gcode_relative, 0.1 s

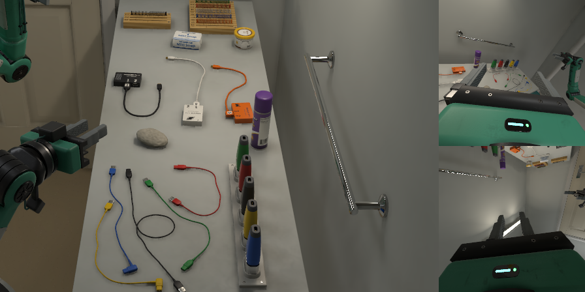R 580 -262 379, 55 82 -14, -84 53 -14, 34. L 453 295 375, 78 -62 -7, -59 -78 21, 110. Camera 731 -1241 1103, 7 79 -61, 100 -5 5

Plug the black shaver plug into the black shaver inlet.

T1 G91 G1 X4.2 Y20.1 Z-16.8 A-1.5 B1.1 C1.6 S33.7
T2 G91 G1 X0.4 Y0.1 Z0.1
